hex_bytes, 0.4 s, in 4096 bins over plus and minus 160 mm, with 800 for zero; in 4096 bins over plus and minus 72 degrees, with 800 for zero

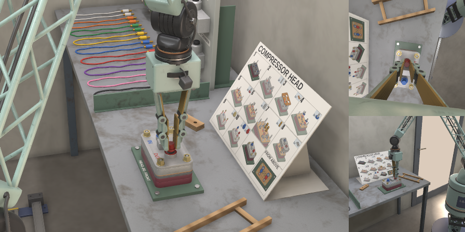R 12 801 1252, 0 100 0, -96 0 -29, 19. Base. Camera 930, 1 50 86, 100 -3 0

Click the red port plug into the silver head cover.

7FF7FE8EC800800800E9F800800800
